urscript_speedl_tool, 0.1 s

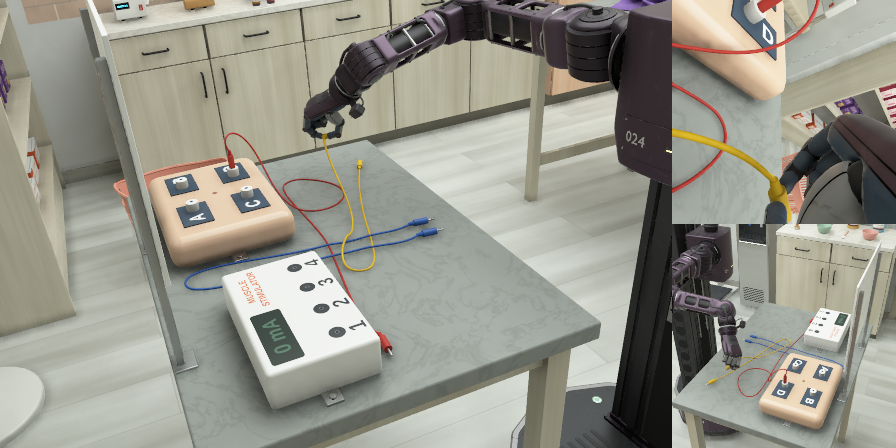R -67 493 1236, 3 93 36, -98 -5 20, 3, tips 15 26 91, 16 46 92, 5 38 53, -8 35 47, -18 35 43. Base. Camera 582, -4 49 87, 100 9 0

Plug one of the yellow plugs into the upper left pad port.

speedl(in_tool([0.063, 0.040, -0.077, 0.17, 0.60, 0.33]), a=5)
rq_move(255)
set_thumb([0.000, 0.000, 0.000])
set_index([0.000, 0.000, 0.000])
set_middle([0.000, 0.000, 0.000])
set_ring([0.000, 0.000, 0.000])
set_little([0.000, 0.000, 0.000])
set_base([0.000, 0.000, 0.00])
